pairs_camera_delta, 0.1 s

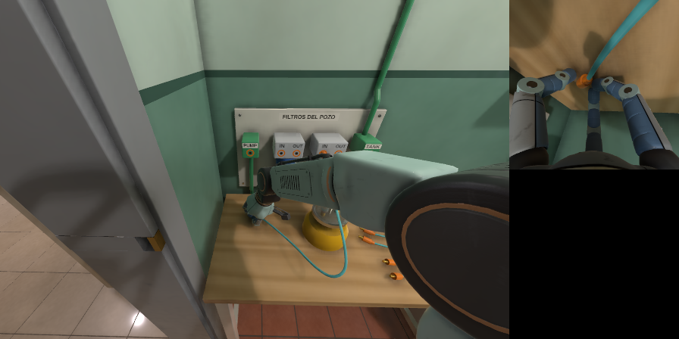R -5 175 636, -22 59 78, -80 34 -49, 19, tips 0 -37 147, 5 2 145, -9 5 146. Base. Camera 523, 0 -82 -57

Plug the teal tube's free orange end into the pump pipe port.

position x=+1 y=+1 z=-2 grip=-1 thumb thumb_x=+0 thumb_y=+0 thumb_z=+0 index index_x=-1 index_y=+0 index_z=+0 middle middle_x=+0 middle_y=+0 middle_z=+0 | base forward=+0 left=+0 turn_left=+0.0
